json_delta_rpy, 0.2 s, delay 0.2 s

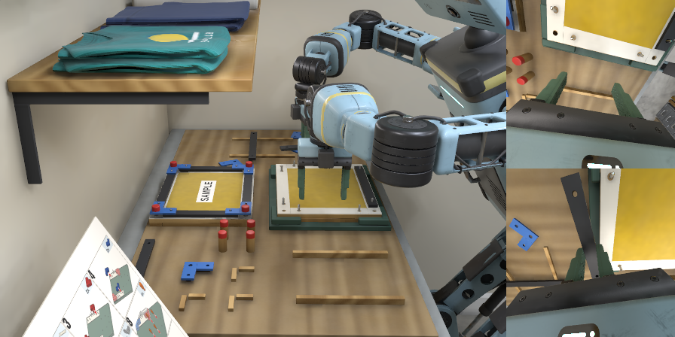R 470 -251 101, 1 -1 -100, -19 98 -1, 21. L 457 110 120, 0 1 -100, -100 0 0, 80. Base. Camera 576 1239 655, 3 -92 -39, -100 -3 -1

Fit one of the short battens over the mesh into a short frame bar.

{"right": {"position": {"x": -2.3, "y": 4.2, "z": -7.3}, "rotation": {"roll": 0.0, "pitch": 0.0, "yaw": -0.4}, "grip": 0.00}}
